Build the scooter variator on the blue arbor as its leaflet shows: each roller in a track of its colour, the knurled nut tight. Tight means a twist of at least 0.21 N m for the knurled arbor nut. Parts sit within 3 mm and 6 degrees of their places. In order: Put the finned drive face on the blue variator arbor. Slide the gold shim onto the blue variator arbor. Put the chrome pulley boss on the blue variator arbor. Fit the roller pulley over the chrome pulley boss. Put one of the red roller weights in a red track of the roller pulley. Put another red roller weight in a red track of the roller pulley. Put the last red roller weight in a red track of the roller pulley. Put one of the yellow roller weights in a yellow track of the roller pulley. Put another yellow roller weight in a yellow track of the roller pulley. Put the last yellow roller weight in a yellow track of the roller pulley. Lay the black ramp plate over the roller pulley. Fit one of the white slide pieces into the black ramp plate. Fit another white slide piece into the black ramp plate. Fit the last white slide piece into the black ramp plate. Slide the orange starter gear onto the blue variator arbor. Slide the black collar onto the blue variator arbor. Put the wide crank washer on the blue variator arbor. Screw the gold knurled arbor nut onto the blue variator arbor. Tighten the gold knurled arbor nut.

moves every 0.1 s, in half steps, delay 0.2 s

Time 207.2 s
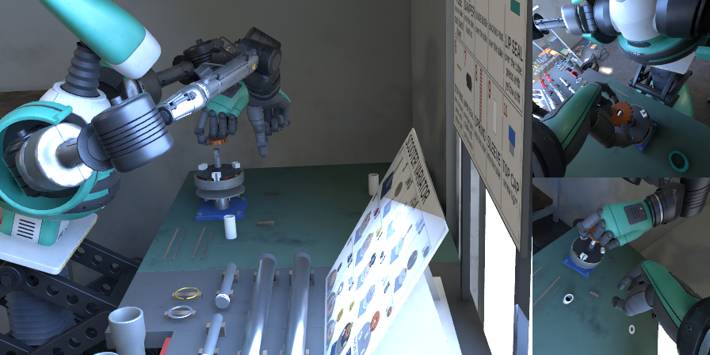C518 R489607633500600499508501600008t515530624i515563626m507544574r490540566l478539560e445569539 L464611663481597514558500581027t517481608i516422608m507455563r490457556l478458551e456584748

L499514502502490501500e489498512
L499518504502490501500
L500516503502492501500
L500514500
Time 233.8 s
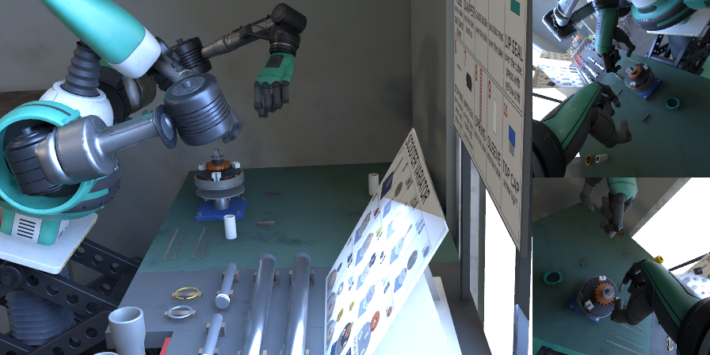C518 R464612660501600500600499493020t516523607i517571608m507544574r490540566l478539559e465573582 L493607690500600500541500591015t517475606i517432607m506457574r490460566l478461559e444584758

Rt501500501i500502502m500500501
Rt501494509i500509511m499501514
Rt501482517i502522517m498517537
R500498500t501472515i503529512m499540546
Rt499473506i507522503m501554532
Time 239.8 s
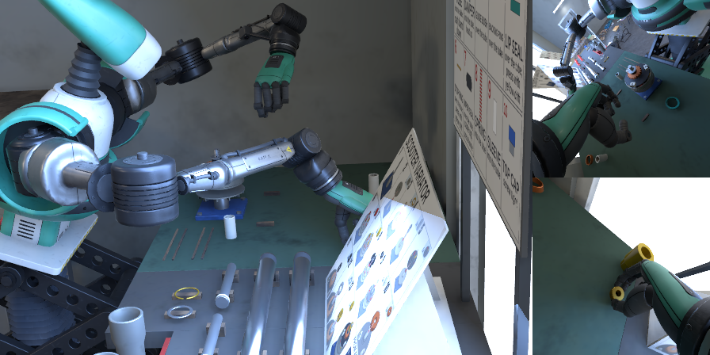C518 R531646596499600500600501492022t515526625i524563626m506563625r490540562l479539556e448590536 L493607690500600500541500591015t517475606i517432607m506457574r490460566l478461559e444584758

Rt502520494i498488496m499492497l500500498
Rr500501498l500501498
hold
hold
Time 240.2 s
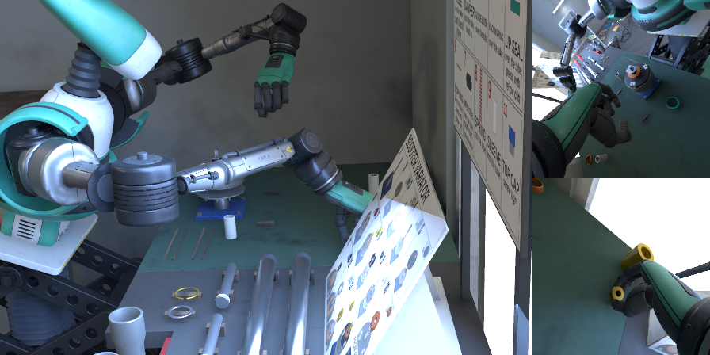C518 R531646596499600500600501492022t515526625i524563626m506563625r491540559l479540553e448590536 L493607690500600500541500591015t517475606i517432607m506457574r490460566l478461559e444584758

Rt503520494r499501499l500501499
hold
hold
Rr500501499
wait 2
R494478505500494500500e495486497
R486456512500486500500e492478494
R469444529498468499500e483480486
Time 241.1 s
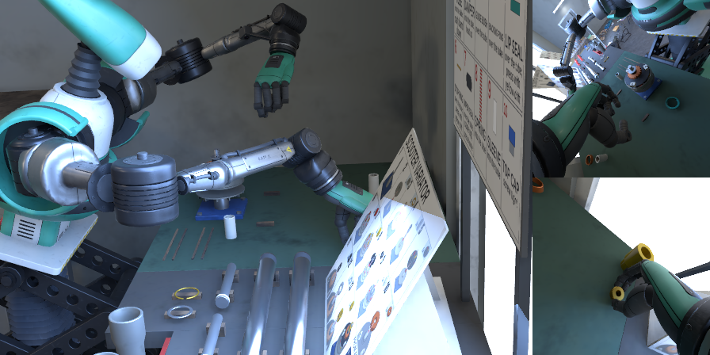C518 R531646596499600500600501492022t514526625i524563626m505563625r490542556l478541551e448590536 L493607690500600500541500591015t517475606i517432607m506457574r490460566l478461559e444584758

R451446548500448500500e482484484
R442442560500436500500e482484484
R437438563500432500500e485484490
R435438567502430501500e492490494
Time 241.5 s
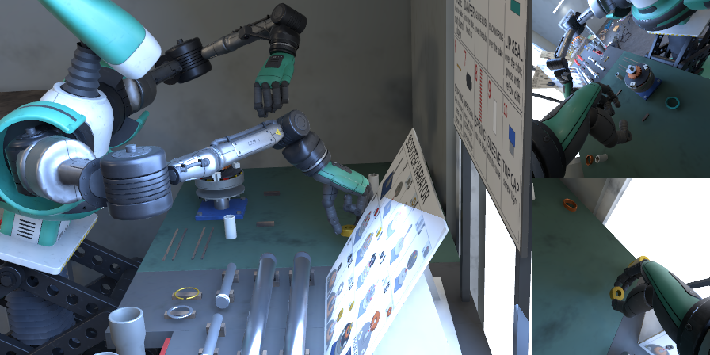C518 R525636603500600499599500516022t515526625i524563626m505563625r490542556l478541551e445586534 L493607690500600500541500591015t517475606i517432607m506457574r490460566l478461559e444584758

R435436567502428501500e500488503
R433440565502428501500e511488513
R435438567502428501500
R434442568500428503500
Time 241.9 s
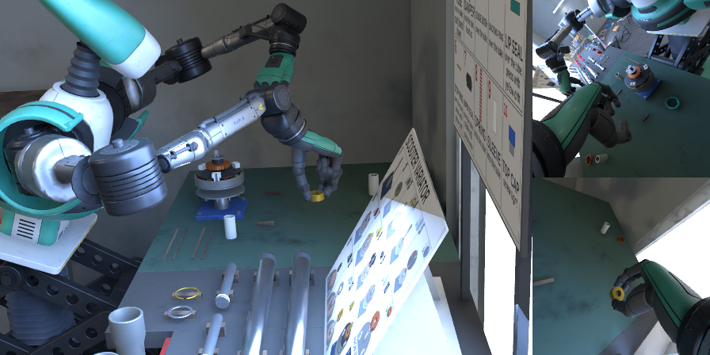C518 R511623616500600499578500563022t515526625i524563626m505563625r490542556l478541551e443583533 L493607690500600500541500591015t517475606i517432607m506457574r490460566l478461559e444584758

R431446569500428503500
R430454570502428501500
R429464572502430501500e541492552
R428474574499430502500e542492558
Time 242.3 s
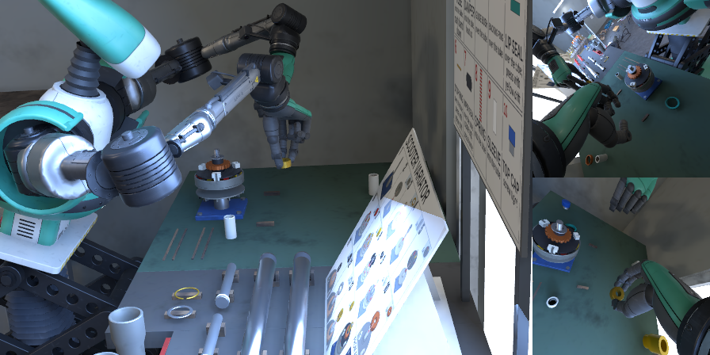C518 R496610631500600499534501594022t515526625i524563626m505563625r490542556l478541551e448582538 L493607690500600500541500591015t517475606i517432607m506457574r490460566l478461559e444584758

R425482577499428502500e544498566
R424492578502430501500e544504576
R424498576502432501500e541506581
R433500565499440502500e534504579
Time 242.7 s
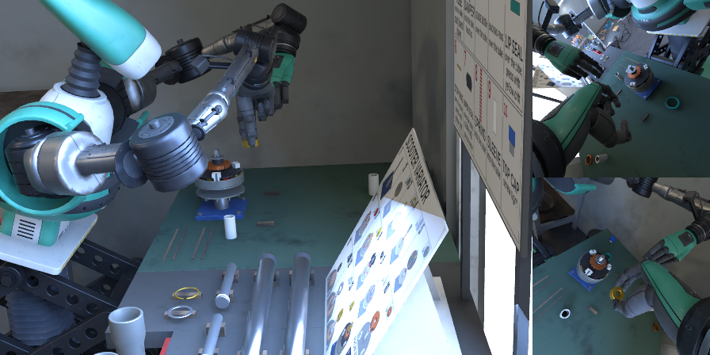C518 R481604646500600499481501598022t515526625i524563626m505563625r490542556l478541551e457580551 L493607690500600500541500591015t517475606i517432607m506457574r490460566l478461559e444584758

R447500553500452500500e526504570
R466508534502470501500e514506542
R481514516502484501500
R492510504
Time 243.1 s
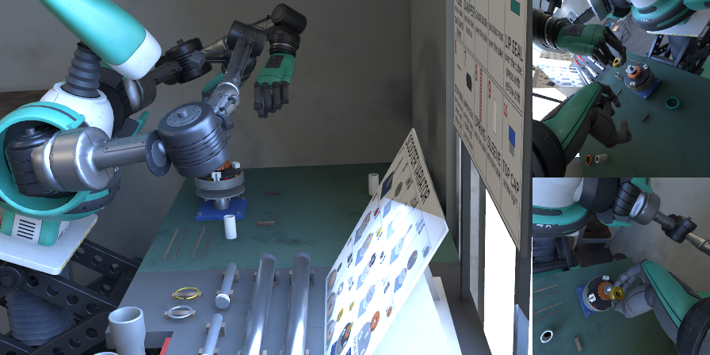C518 R467604661501600499440501580022t515526625i524563626m505563625r490542556l478541551e465581567 L493607690500600500541500591015t517475606i517432607m506457574r490460566l478461559e444584758

hold
R500500500
hold
hold
Rt504520494i497487496r500501499
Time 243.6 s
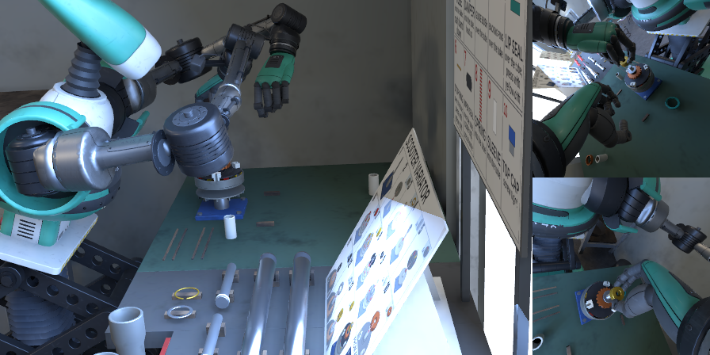C518 R464606663500600500435500576022t515526625i524563626m505563625r490542556l478541551e465582570 L493607690500600500541500591015t517475606i517432607m506457574r490460566l478461559e444584758

hold
hold
R499508502497500500500
R499518504496500502500
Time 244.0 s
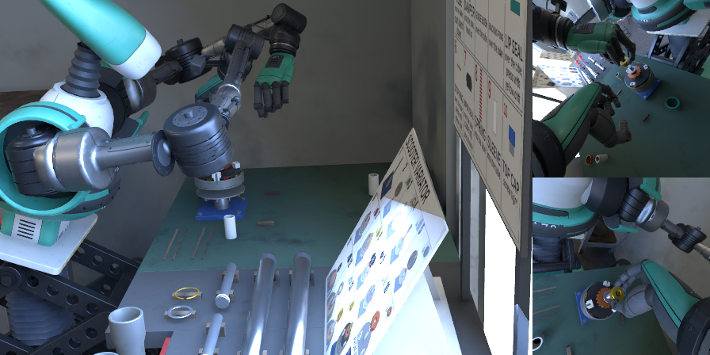C518 R464606663500600500435500576022t516526625i524563626m505563625r490543556l478541551e465582570 L493607690500600500541500591015t517475606i517432607m506457574r490460566l478461559e444584758

R499520504498500503500
R499518502499500502500
R500514500t501520495m501493498
R500510500
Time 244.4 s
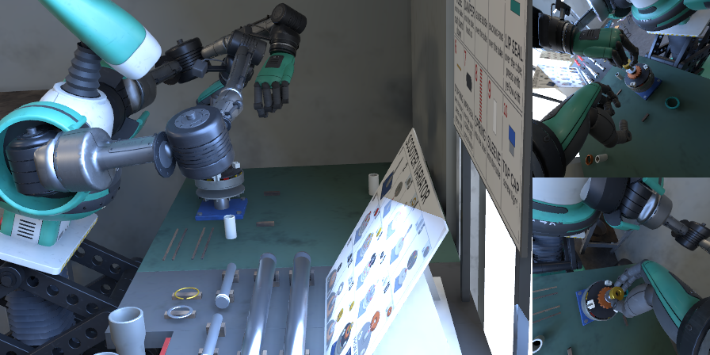C518 R464610664499600498435501576022t516526625i524563626m505563625r490543556l478541551e466584571 L493607690500600500541500591015t517475606i517432607m506457574r490460566l478461559e444584758

hold
hold
hold
R498502499
